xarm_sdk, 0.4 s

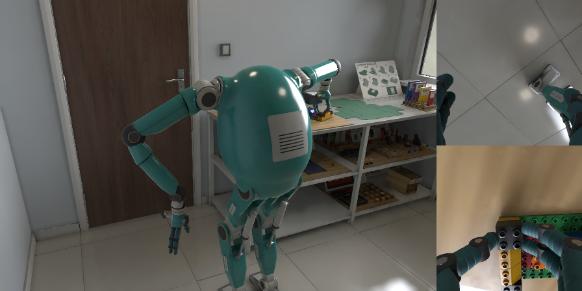R 353 -736 846, 0 1 -100, 97 24 1, 25, tips 0 -21 145, 12 22 146, -12 22 146. L -8 395 521, 0 -1 -100, 67 -75 1, 126, tips 0 75 145, 12 -74 147, -12 -74 147. Base. Camera -1186 849 1480, 81 -44 -38, -48 -88 0
right.set_servo_cartesian([352.6, -736.5, 845.8, 179.6, -0.4, 104.0])
right.set_gripper_position(170)
right.move_thumb(0.0, -20.6, 144.7)
right.move_index(11.5, 21.7, 146.2)
right.move_middle(-11.5, 21.8, 146.2)
left.set_servo_cartesian([-8.0, 395.4, 521.0, 179.5, 0.2, 41.7])
left.set_gripper_position(850)
left.move_thumb(0.0, 75.1, 145.5)
left.move_index(11.5, -74.0, 146.6)
left.move_middle(-11.5, -74.0, 146.6)
base.move(0.0, 0.0, 0.0)

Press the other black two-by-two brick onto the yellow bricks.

right.set_servo_cartesian([353.2, -740.5, 840.2, 179.6, -0.3, 104.0])
right.set_gripper_position(72)
right.move_thumb(0.0, 6.3, 132.0)
right.move_index(11.5, -1.2, 137.2)
right.move_middle(-11.5, -1.2, 137.2)
left.set_servo_cartesian([-7.7, 395.2, 520.8, 179.5, 0.2, 41.7])
base.move(0.2, 0.1, 0.0)
